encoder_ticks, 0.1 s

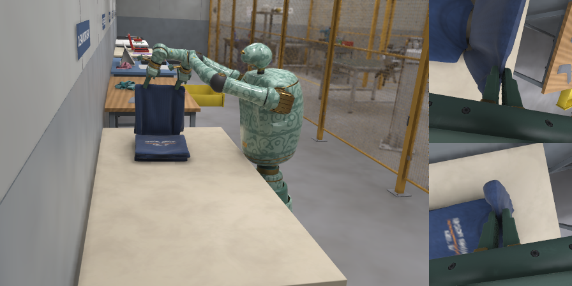R joints 128 31 -105 69 -130 113 4, 650 -292 336, 32 -29 -90, -16 -96 25, 8. L joints 114 -18 -74 60 114 -86 100, 480 -258 334, 19 -53 -82, -14 -85 52, 6. Torso joints 268. Base. Camera 1042 1984 741, -32 -90 -30, -95 32 5
3505,2403,855,2832,568,3332,2088,8,3340,1842,1211,2725,3346,1064,3190,6,268,0,0,2048

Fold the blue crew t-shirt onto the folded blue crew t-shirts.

3507,2408,855,2837,567,3333,2089,8,3341,1839,1211,2724,3345,1066,3191,4,268,6,37,2047
